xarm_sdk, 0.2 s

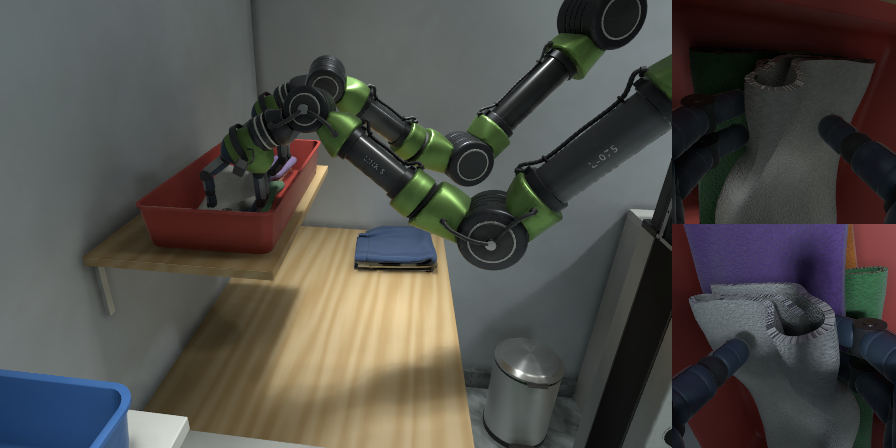R 766 -56 508, 40 0 -91, -91 7 -40, 42, tips 0 -30 146, 12 29 146, -12 29 147. L 764 119 483, 40 0 -92, 92 6 40, 42, tips 0 30 145, 12 -29 146, -12 -29 146. Base. Camera 465 837 806, 13 -89 -43, -99 -14 0
right.set_servo_cartesian([766.0, -56.1, 507.5, -156.2, 1.8, -93.9])
right.set_gripper_position(286)
right.move_thumb(0.0, -30.3, 145.6)
right.move_index(11.5, 29.3, 146.3)
right.move_middle(-11.5, 29.3, 146.7)
left.set_servo_cartesian([764.2, 118.7, 483.3, 156.5, 1.4, 93.4])
left.set_gripper_position(283)
left.move_thumb(0.0, 30.0, 145.1)
left.move_index(11.5, -29.4, 146.5)
left.move_middle(-11.5, -28.8, 146.4)
base.move(0.0, 0.0, 0.0)

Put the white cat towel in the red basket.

right.set_servo_cartesian([765.2, -56.2, 507.6, -156.7, 1.7, -93.9])
right.set_gripper_position(287)
right.move_thumb(0.0, -29.9, 145.6)
right.move_index(11.5, 29.9, 146.4)
right.move_middle(-11.5, 29.5, 146.7)
left.set_servo_cartesian([763.3, 118.6, 483.3, 157.1, 1.2, 93.4])
left.move_thumb(0.0, 29.9, 145.1)
left.move_index(11.5, -29.8, 146.4)
left.move_middle(-11.5, -28.6, 146.4)
base.move(0.0, -0.1, 0.0)
